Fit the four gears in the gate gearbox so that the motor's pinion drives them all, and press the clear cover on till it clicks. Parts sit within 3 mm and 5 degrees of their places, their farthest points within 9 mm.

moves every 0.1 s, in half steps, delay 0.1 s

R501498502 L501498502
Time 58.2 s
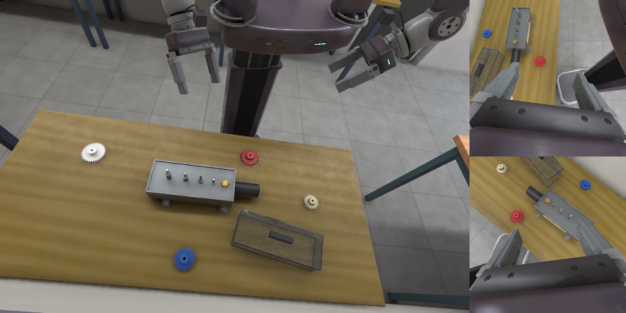C560 R492606359531578445426483434094e488494402 L581597371430571495513521597094e614493400

B501495500
B505484500
B509469500
L488500495 B512456500
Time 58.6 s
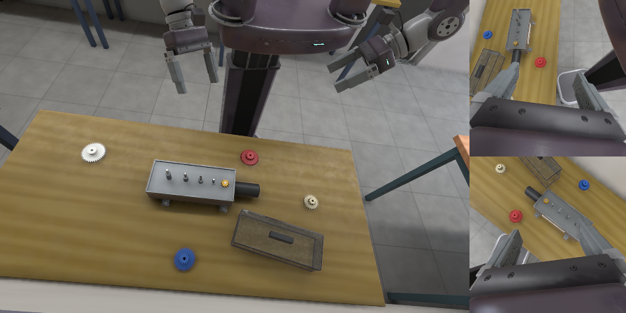C560 R490605358530578445426482435094e486494401 L578597370429570494513521597094e611493399

B514449500
B515447500
B514452500
B511461500
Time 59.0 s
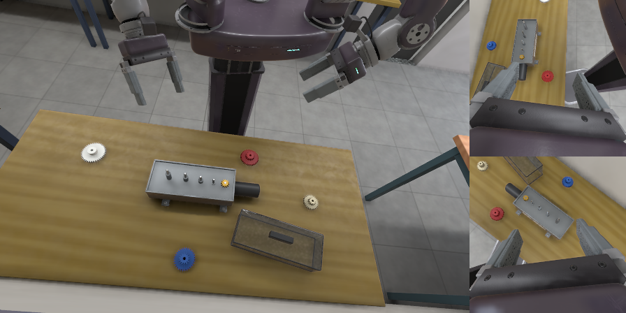C560 R469606347531578446426483435094e466494391 L558597359430571495514520597094e591493389

B507475500
hold
hold
hold
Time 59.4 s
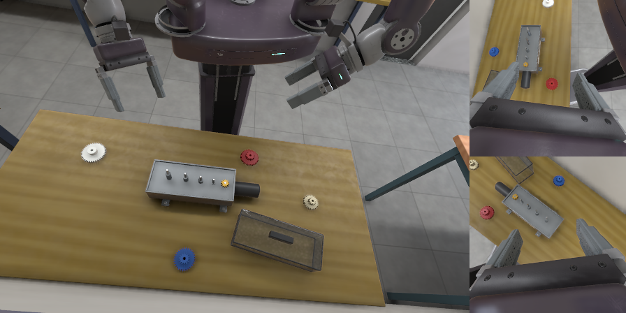C560 R459606342531578446426483434094e456494386 L547597354430571495513520597094e581493384

hold
hold
hold
hold
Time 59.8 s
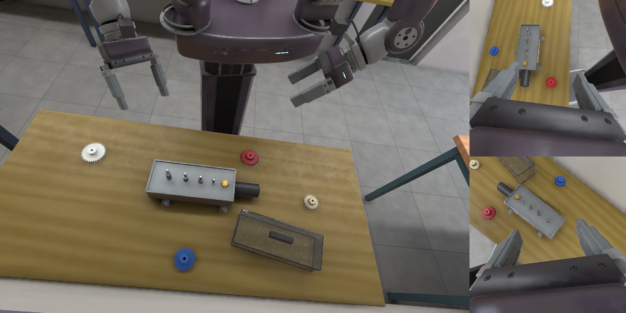C560 R461606343531578445426483434094e456494386 L549597355429571495513521597094e581493384

hold
hold
R512514483499498498500 L517520489501492502500
R518534456500496497495 L528544471504482502494
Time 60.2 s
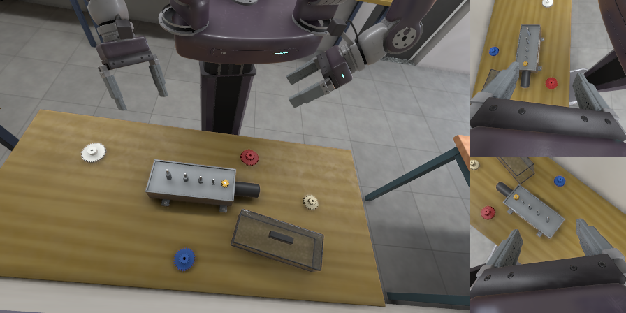C560 R460606342531578445426483434094e456494386 L548597354429571494513521597094e581493384

R523550434502494496500 L538564455505474503500
R526558421501492494497 L545578447505470503496
R530560418499492493500 L551584445507468502500
R532560419499494493497 L552582447507468502496
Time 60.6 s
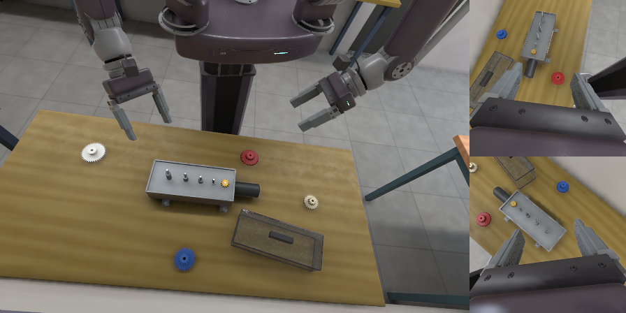C560 R465617327537577448430487430086e452504372 L557612344429569484493516598084e590504372

R531560422501494494500 L552582449504466502500
R530560423501494494497 L552582449504466502496
R529560422499492493500 L553582448507466502500
R527560420499492493497 L553582448507466502496
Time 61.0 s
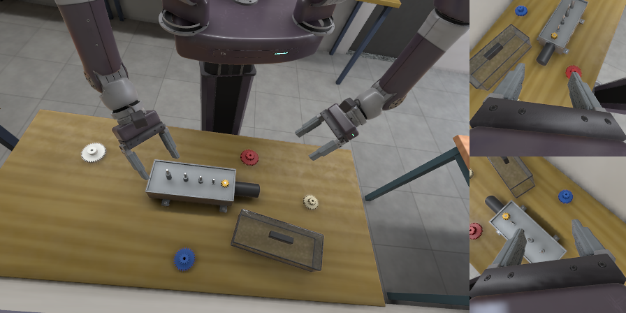C560 R472631310543576451433491426080e452518354 L568630333433568471470511595076e600521362

R529560419501494494500 L552582447506466501500
R529560419499494496500 L553582448506466501496
R527560420498494494500 L553582448504466502500
R527560420499494493494 L552580449505464503496
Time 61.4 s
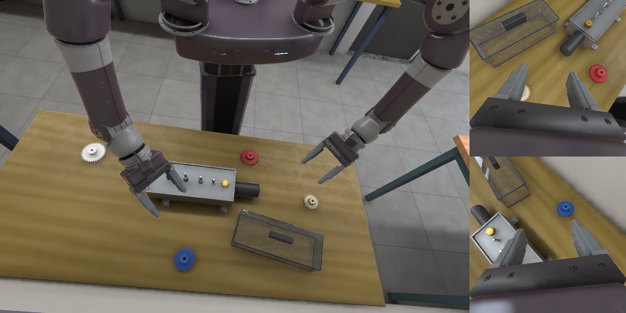C560 R479645292550574454437495422077e455534340 L579649321440569459448505585068e607539357

R530560420499492493500 L548574455507464502500
R527560420498492494497 L542566460506468501500
R526562421499494493500 L531556469503480500500
R525562427499494493500 L520544481
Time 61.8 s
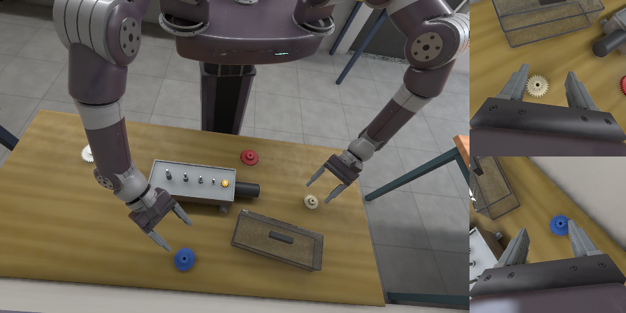C560 R485657276556571458441498419068e458553330 L588663312448569450431500572064e610555355

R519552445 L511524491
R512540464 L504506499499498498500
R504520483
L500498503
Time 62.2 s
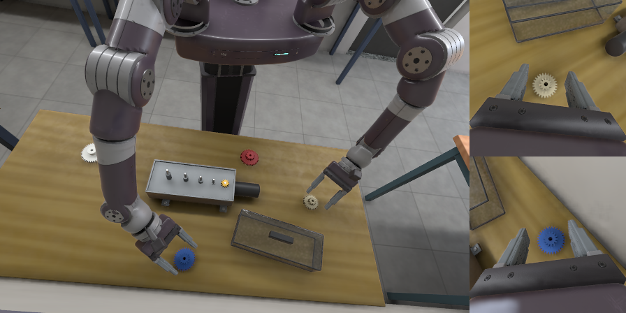C560 R489668263560570460444500417068e461571327 L591669309450569449428500570064e610562355

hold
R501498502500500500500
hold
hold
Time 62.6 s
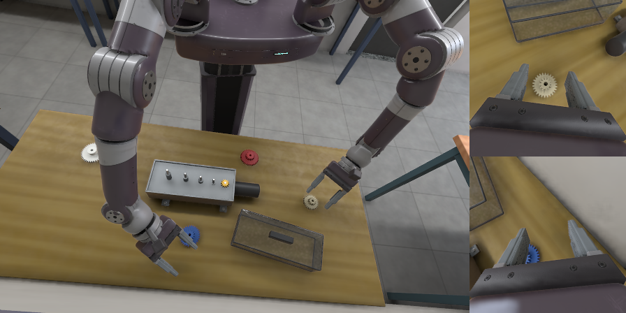C560 R489669263560569460444500417068e461573327 L591669309450569448428500569064e610562354

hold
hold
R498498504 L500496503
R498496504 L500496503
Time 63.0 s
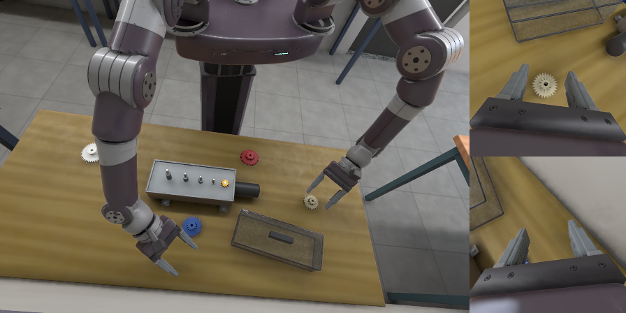C560 R489669263560569460444500417068e461573327 L591669309450569448428500569064e610562354

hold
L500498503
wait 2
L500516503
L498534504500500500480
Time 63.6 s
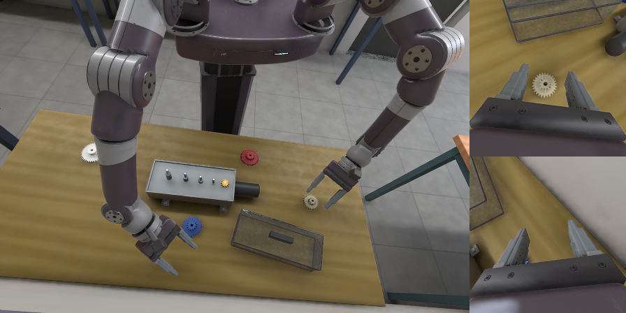C560 R489669263560569460444500417068e461572327 L591669310450569448428500569064e610562355

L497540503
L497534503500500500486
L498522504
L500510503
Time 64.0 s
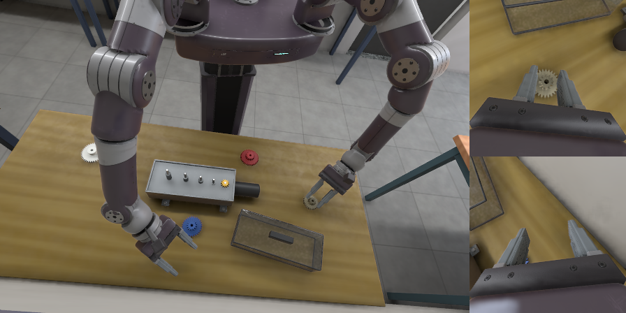C560 R489669263560569460444500417068e461572327 L590677310450569449428500570036e610570355

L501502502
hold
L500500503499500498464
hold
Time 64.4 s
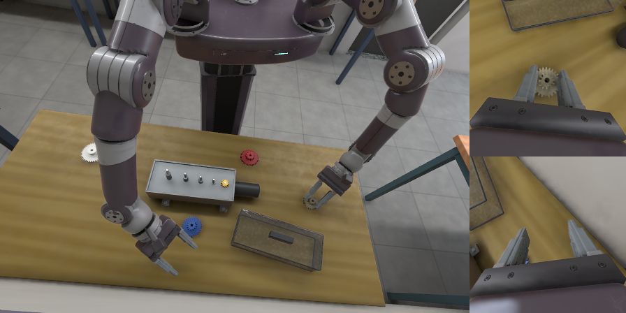C560 R489669263560569460444500417068e461572327 L590679310450569448428500570036e610572355

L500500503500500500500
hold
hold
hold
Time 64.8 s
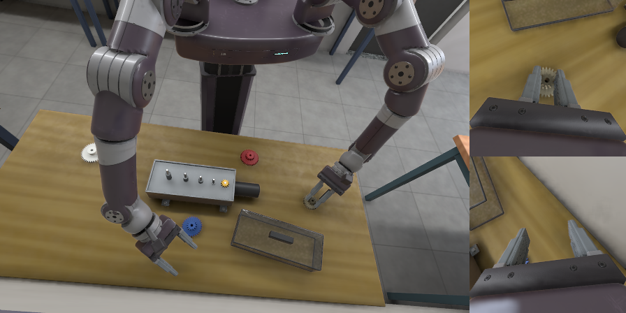C560 R489669263560569460444500417068e461572327 L590679310450569448428500570025e610572355

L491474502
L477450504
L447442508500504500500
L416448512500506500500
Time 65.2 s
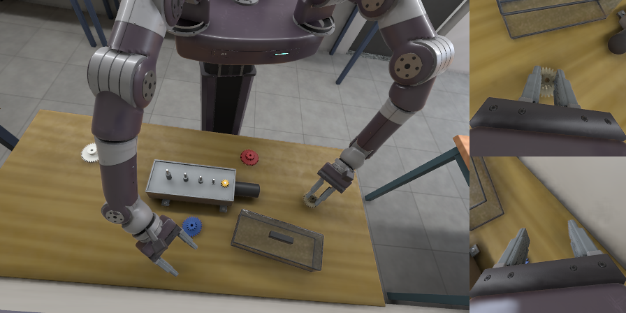C560 R489669263560570460444500417068e461572327 L588674310450570448428500569025e609566354

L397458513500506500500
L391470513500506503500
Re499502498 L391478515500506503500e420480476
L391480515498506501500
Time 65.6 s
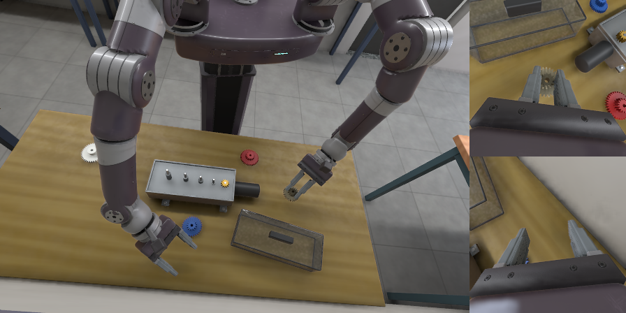C560 R489669263560569460444500417068e461572327 L565664312448570450431500572025e594556350

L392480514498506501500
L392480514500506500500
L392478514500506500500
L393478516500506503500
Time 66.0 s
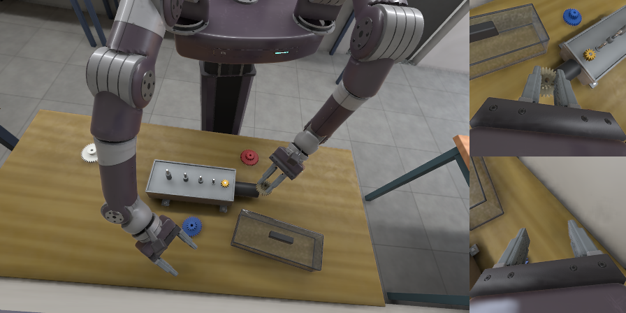C560 R489669263560569460444500417068e461572326 L541660315447570452434501575025e574551347

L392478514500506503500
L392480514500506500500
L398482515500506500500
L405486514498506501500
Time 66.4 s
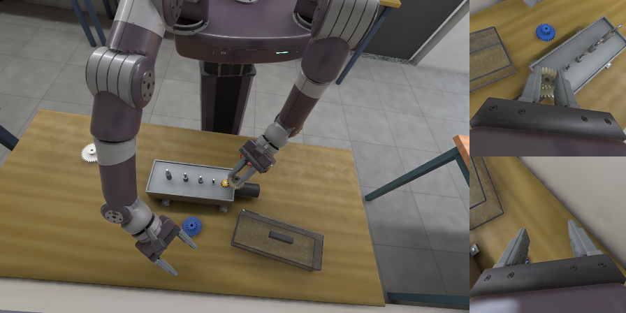C560 R489669263560569460444500417068e461572326 L517656317445570455437500578025e553547350

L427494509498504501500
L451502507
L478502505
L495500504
